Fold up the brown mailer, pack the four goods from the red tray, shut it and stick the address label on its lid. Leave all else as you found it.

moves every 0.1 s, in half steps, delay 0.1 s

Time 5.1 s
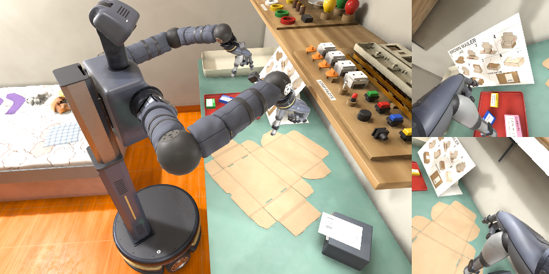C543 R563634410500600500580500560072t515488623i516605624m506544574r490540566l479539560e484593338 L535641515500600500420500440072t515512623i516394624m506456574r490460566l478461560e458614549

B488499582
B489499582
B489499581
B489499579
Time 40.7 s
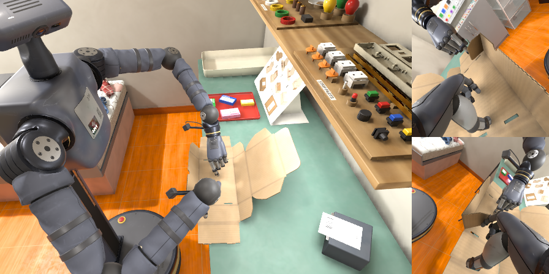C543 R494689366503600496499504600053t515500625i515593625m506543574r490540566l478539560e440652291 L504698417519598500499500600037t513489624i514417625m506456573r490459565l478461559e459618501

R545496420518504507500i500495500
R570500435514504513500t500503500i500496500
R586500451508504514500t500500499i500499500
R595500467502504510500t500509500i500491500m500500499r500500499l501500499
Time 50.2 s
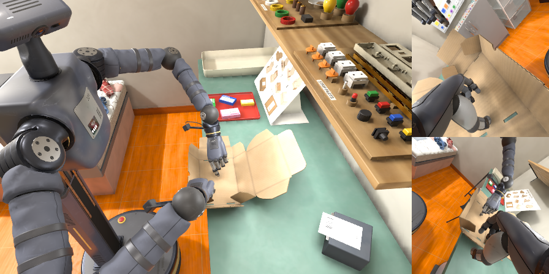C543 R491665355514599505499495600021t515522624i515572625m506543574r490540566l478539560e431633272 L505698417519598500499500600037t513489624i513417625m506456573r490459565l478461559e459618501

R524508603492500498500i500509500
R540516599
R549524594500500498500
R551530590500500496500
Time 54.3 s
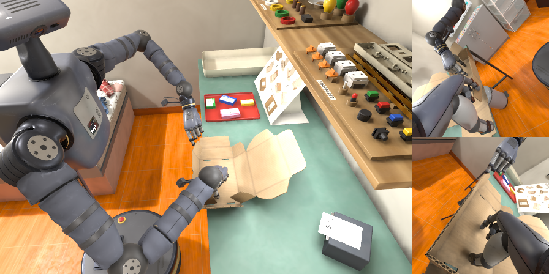C543 R504698391519598500499500600041t515510624i515588625m506543574r490540566l478539560e450656306 L482690452522597495495506600052t515499624i516408626m506456574r490459566l479461560e426609529

Rt501514499i501486500m500500498r500500498l501500498 L548492442513500524500i499498499e592486447
Rt501521498i502478499m500500497r500500497 L534504435511500526500
Rt501525497i502475498m500500497l501500497 L516514435509500524500i499497499
Rt502524497i502477498m500500497r500500497l501500497 L498522440507498520500
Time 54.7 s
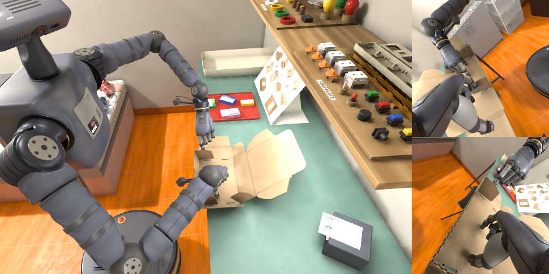C543 R504698392519598500499500600040t514509624i515585625m506544572r490540565l479539558e450656306 L491687440506600504495497600052t515499624i515409625m506456574r490459566l479461560e445607518

Rt503514498i502485498m500500497r500500497 L484526451505498516500
Rt503502500i502493499m500500497r500500497l500500498 L479526465500500512500i500498500
Rt502495501i501499500m500500497r500500497l500500498 L483520479500500508500i500498500
Rt502492502i501501501m500500497l500500498 L494510490
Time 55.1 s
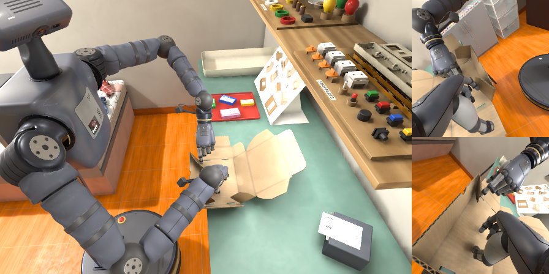C543 R505698392519598502499498600018t513526622i515575624m506544569r491540561l479539555e450656306 L487692430493600507495493600052t515499624i514407625m506456574r490459566l479461560e453609510

Rt502490502i501502501r500501498l500501498 L512496510498500498500
Rt502489502i501504501m500501499r499502499l500501500 L533478535498500490500e481482523
Rt502488502m500500501r499502501l500501501 L534472557497500482500i501500500
Rt502487502i501505501m500500503r499501502l500500502 L519478571495502476500i501501500
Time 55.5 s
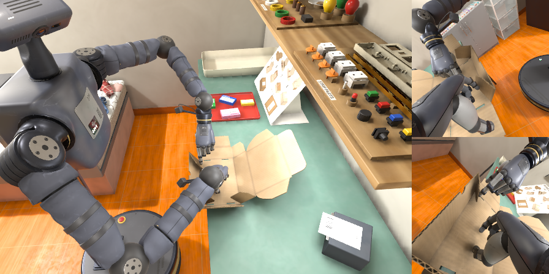C543 R505698392519598502499498600018t513526622i515575624m507544566r491540559l479540553e450656306 L488691431494600506495494600053t515499624i514406625m506456574r490459566l479461560e452608512

Ri500505501m500500504r500500503l500500502 L511488578491500482500t500495500i500506500
Ri500506501m500500504r500499503l500499502 L519496575488498494500i500507500
Rt501487502l501499502 L540502569488496508500t500495500
Rm500500502r500500502l501499502 L564504562489496518500t501492500i501509500m500500499r500500499l500500499
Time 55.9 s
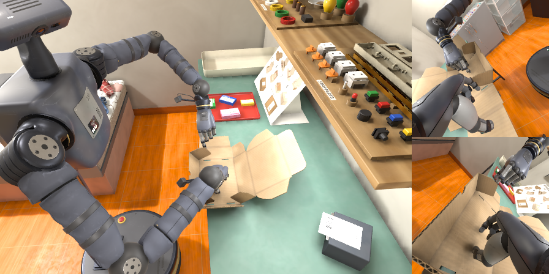C543 R505698392519598502499498600020t513525622i515575624m506544570r490541562l478540556e450656306 L492687448508600500494501600047t515496624i515411625m506456574r490459566l479461560e439608522

Rt502488502 L580502549493496518500t500498500i500501500m500500501r500501500l500500499e537512473
Rm500500502l500500501 L585500535500496512500m500500501l500499500e551504462
Rr500500501 L569500520m500500501l500500501e543502466
Rl500500501 L536502507504500502500e517500483
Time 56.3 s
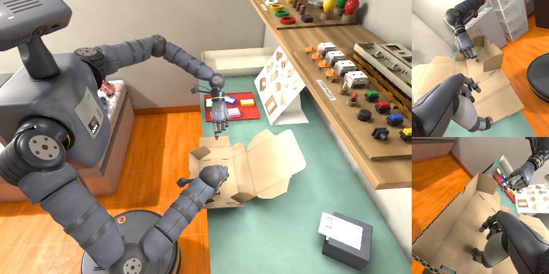C543 R504698392519598501499499600024t513521623i514577625m506544572r490541563l479539557e450656306 L507686459497600495491505599041t515492624i515415625m506456575r490460566l479461559e445611518

Lt500501500r500499500
hold
hold
Rr500500501
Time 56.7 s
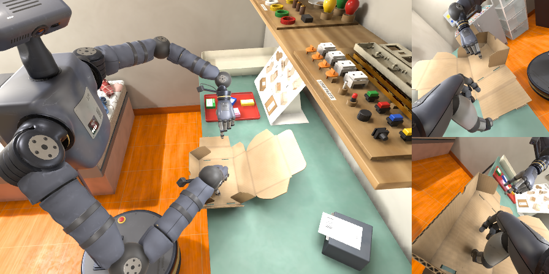C543 R504698392519598501499499600026t513519623i514577625m506544573r490541564l479539558e450656306 L511686460496600496491504600043t515493624i515413625m506456575r490460566l479461560e447611515

hold
L510506500
L512506500
L510506500500500500500
hold
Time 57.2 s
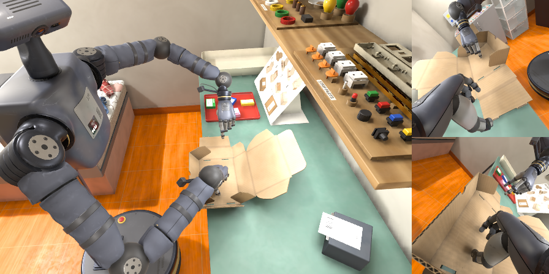C543 R505698392519598501499499600026t513519623i514577625m506544573r490541565l479539558e450656306 L511687460496600496491503600043t515493624i515413625m506456575r490459566l479461560e448612515

L504504500
hold
L516504501
L550504510504498502500
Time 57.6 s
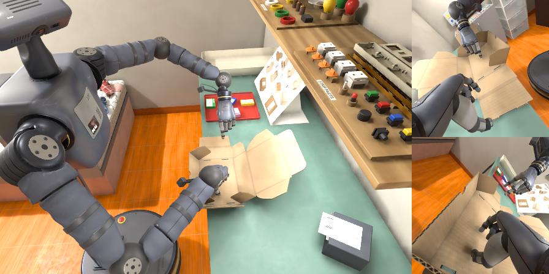C543 R505698392519598501499499600026t513519623i514577625m506544573r490541565l479539558e450656306 L511687460497600496491503600043t515493624i515413625m506456575r490459566l479461560e448612515

L579506515506498504500
L582518511506498502500
L572532505
L558546498502500496500e540528435
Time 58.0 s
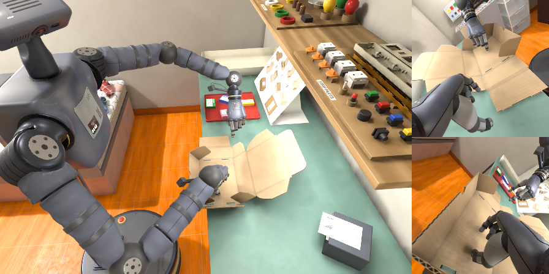C543 R505698392519598501499499600026t513519623i514577625m506544573r490541565l479539558e450656306 L524688463495600499489500599043t515493624i515413625m506456575r490459566l479461560e456615505

L544552488502500496500
L523538471502500500500
L505518462496500502500
L489500474484500495500
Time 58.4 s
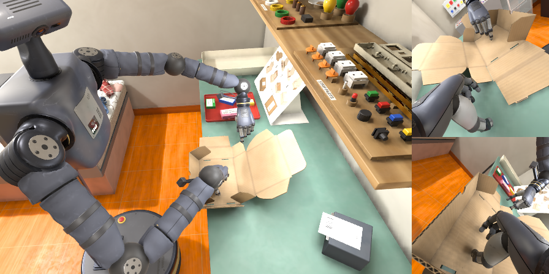C543 R505698392519598501499499600026t513519623i514577625m506544573r490541565l479539558e450656306 L533697460496600500489500599043t515493624i515413625m506456575r490459566l479461560e464621492

L480492489476500487500
L474484493477500481500
L471478485487500478500
L469472473503500474500i501498501e454468566
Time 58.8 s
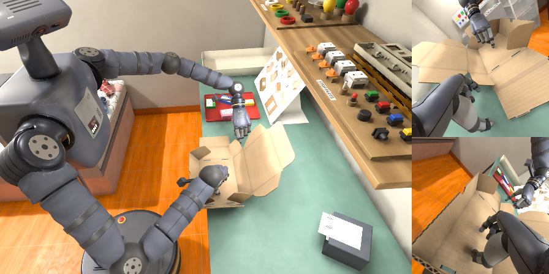C543 R505698392519598501499499600027t513518623i515576625m506544573r490541565l479539558e450656306 L529694456505599486490514598043t515493624i515414625m506456575r490459566l479461560e457623502

L469470459515502471500
L470476447521502473500
L476486439521504477500
L486496432517506483500
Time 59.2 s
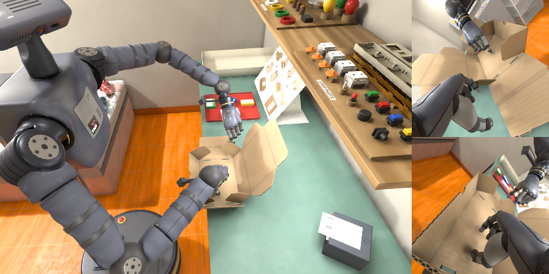C543 R505698392519598501499499600027t513518623i514576625m506544573r490541565l479539558e450656306 L522688449525597495493508599044t515493624i515413626m506456575r490459566l479461560e449614513

L498506432516506491500i500499499e539466467
L512520436512504498500e544480454
L522528445508502500500e544496448
L527534461504500502500
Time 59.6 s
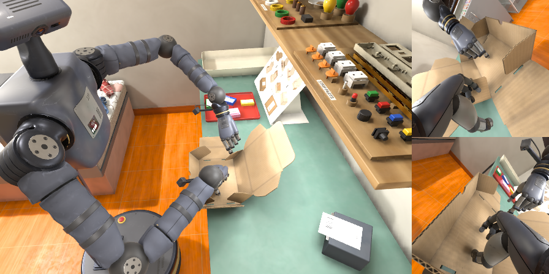C543 R505698392519598501499499600026t513519623i514577625m506544573r490541565l479539558e450656306 L520688435534594505497496600043t515493624i515415625m506456575r490459566l479461560e456608507

L527530475504500502500i500497500
L518518487
L504502504500500500500
L485480531496500500500i500499500
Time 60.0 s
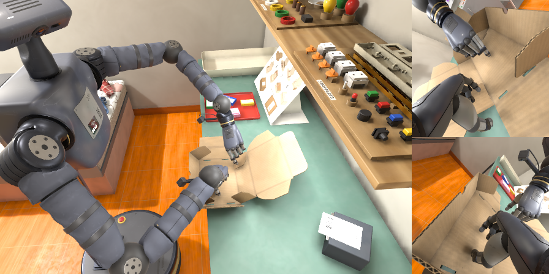C543 R505698392519598501499499600026t513519623i514577625m506544573r490541565l479539559e450656306 L524693429533594507497493600044t515493624i515412625m506456575r490459566l479461560e462610499

L476464555492498500500
L485472573486496505500i500501500
L501486574482496509500i500502500
L508500558479496515500
